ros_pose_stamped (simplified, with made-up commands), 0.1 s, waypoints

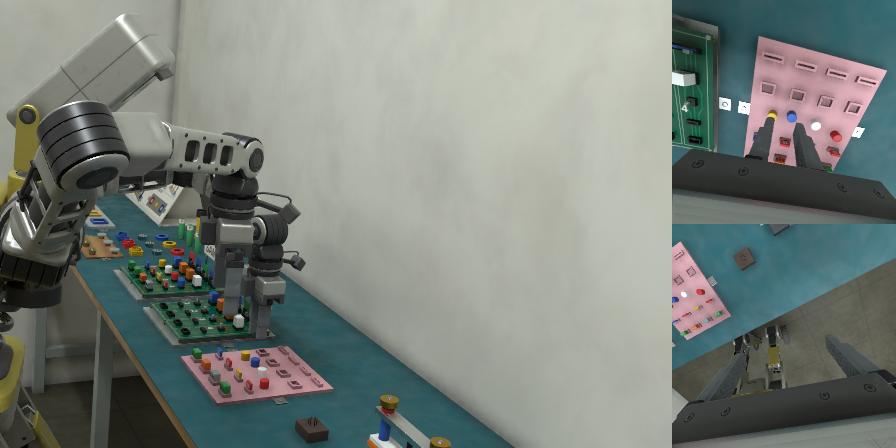R 322 -243 284, 0 0 -100, 0 -100 0, 110. L 453 117 80, 0 0 -100, 23 -97 0, 28. Base. Camera 133 -1406 695, 28 93 -24, 96 -26 12
right_pose: {position: {x: 0.3215, y: -0.2428, z: 0.2836}, orientation: {x: -1.000, y: 0.000, z: 0.000, w: 0.000}}
right_gripper: {position: 0.1100}
left_pose: {position: {x: 0.4530, y: 0.1173, z: 0.0800}, orientation: {x: -0.993, y: -0.118, z: 0.001, w: 0.001}}
left_gripper: {position: 0.0276}
base: {forward: 0.0000, left: 0.0000, turn_left: 0.000}

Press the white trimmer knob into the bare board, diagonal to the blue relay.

right_pose: {position: {x: 0.3216, y: -0.2430, z: 0.2831}, orientation: {x: -1.000, y: 0.000, z: 0.000, w: 0.001}}
left_pose: {position: {x: 0.4565, y: 0.0592, z: 0.0555}, orientation: {x: -0.993, y: -0.120, z: 0.002, w: 0.002}}
base: {forward: 0.0004, left: 0.0001, turn_left: 0.001}
